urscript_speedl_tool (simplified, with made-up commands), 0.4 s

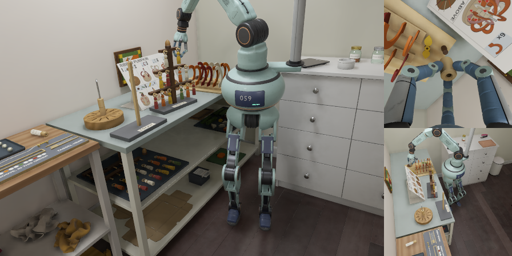R -109 298 1896, -22 97 12, -85 -25 46, 22, tips 0 -18 146, 15 9 146, -19 10 146. Base. Camera 1283, -3 40 92, 100 7 0

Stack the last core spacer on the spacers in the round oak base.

speedl(in_tool([0.212, 0.018, -0.076, 0.02, 0.01, -0.02]), a=5)
rq_move(241)
set_thumb([0.000, 0.000, 0.000])
set_index([0.000, 0.000, 0.000])
set_middle([0.000, 0.000, 0.000])
set_base([0.000, 0.000, 0.000])
